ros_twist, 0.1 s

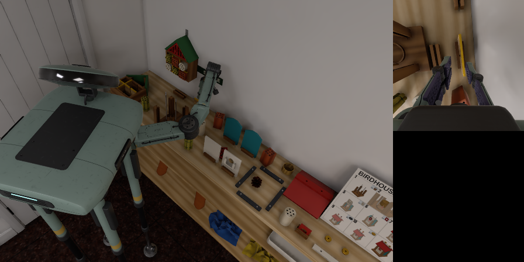R 746 -332 151, 21 19 -96, 79 -60 6, 30. Base. Camera -502 -506 1187, 67 11 -73, 22 -97 6

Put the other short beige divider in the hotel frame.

twist: {linear: {x: 0.010, y: -0.118, z: -0.079}, angular: {x: 0.31, y: 0.01, z: 0.39}}
gripper: {position: 0.030}
cmd_vel: {linear: {x: 0.000, y: 0.000}, angular: {z: 0.00}}
